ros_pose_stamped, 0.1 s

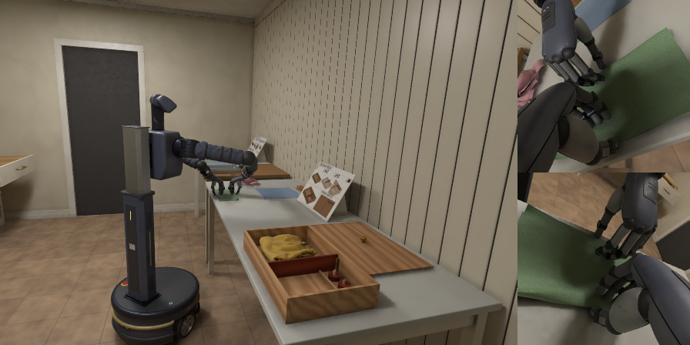R 482 -267 16, -2 7 -100, -34 94 7, 16, tips 15 31 124, 21 62 125, 4 62 125, -12 61 122, -28 62 109. L 408 -177 16, 2 -1 -100, -79 62 -3, 26, tips 15 -26 124, 21 -68 126, 4 -68 125, -12 -67 122, -27 -70 109. Base. Camera -1277 -1357 605, 87 45 -21, 46 -88 4
right_pose: {position: {x: 0.4816, y: -0.2671, z: 0.0161}, orientation: {x: 0.171, y: -0.985, z: -0.034, w: 0.006}}
right_gripper: {position: 0.0158}
right_thumb: {thumb_x: 0.0148, thumb_y: 0.0312, thumb_z: 0.1243}
right_index: {index_x: 0.0211, index_y: 0.0621, index_z: 0.1251}
right_middle: {middle_x: 0.0039, middle_y: 0.0618, middle_z: 0.1250}
right_ring: {ring_x: -0.0122, ring_y: 0.0612, ring_z: 0.1216}
right_little: {little_x: -0.0280, little_y: 0.0625, little_z: 0.1094}
left_pose: {position: {x: 0.4077, y: -0.1770, z: 0.0157}, orientation: {x: -0.437, y: 0.900, z: -0.011, w: 0.006}}
left_gripper: {position: 0.0265}
left_thumb: {thumb_x: 0.0150, thumb_y: -0.0262, thumb_z: 0.1243}
left_index: {index_x: 0.0210, index_y: -0.0675, index_z: 0.1258}
left_middle: {middle_x: 0.0040, middle_y: -0.0678, middle_z: 0.1253}
left_ring: {ring_x: -0.0121, ring_y: -0.0669, ring_z: 0.1220}
left_little: {little_x: -0.0274, little_y: -0.0696, little_z: 0.1093}
base: {forward: 0.0000, left: 0.0000, turn_left: 0.000}

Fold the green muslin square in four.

right_pose: {position: {x: 0.4809, y: -0.2641, z: 0.0149}, orientation: {x: 0.171, y: -0.984, z: -0.047, w: 0.006}}
right_gripper: {position: 0.0085}
right_thumb: {thumb_x: 0.0148, thumb_y: 0.0343, thumb_z: 0.1242}
right_index: {index_x: 0.0211, index_y: 0.0590, index_z: 0.1251}
right_middle: {middle_x: 0.0039, middle_y: 0.0578, middle_z: 0.1250}
right_ring: {ring_x: -0.0122, ring_y: 0.0562, ring_z: 0.1216}
right_little: {little_x: -0.0280, little_y: 0.0565, little_z: 0.1094}
left_pose: {position: {x: 0.4103, y: -0.1787, z: 0.0146}, orientation: {x: -0.437, y: 0.899, z: -0.010, w: 0.006}}
left_gripper: {position: 0.0175}
left_thumb: {thumb_x: 0.0150, thumb_y: -0.0294, thumb_z: 0.1243}
left_index: {index_x: 0.0210, index_y: -0.0606, index_z: 0.1258}
left_middle: {middle_x: 0.0040, middle_y: -0.0628, middle_z: 0.1253}
left_ring: {ring_x: -0.0121, ring_y: -0.0609, ring_z: 0.1220}
left_little: {little_x: -0.0274, little_y: -0.0646, little_z: 0.1093}
